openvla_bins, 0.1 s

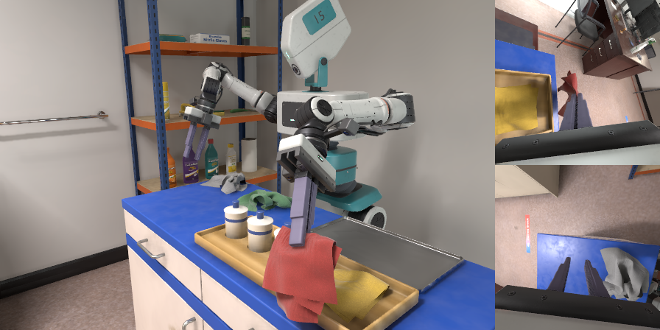R -202 -35 1316, -27 96 4, 78 20 59, 35. L 84 120 578, -18 84 -51, -61 -50 -61, 3. Base. Camera 404, -1 -97 -24

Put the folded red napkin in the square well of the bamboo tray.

128 128 128 128 128 128 70 128 132 129 128 128 128 0 128 128 128
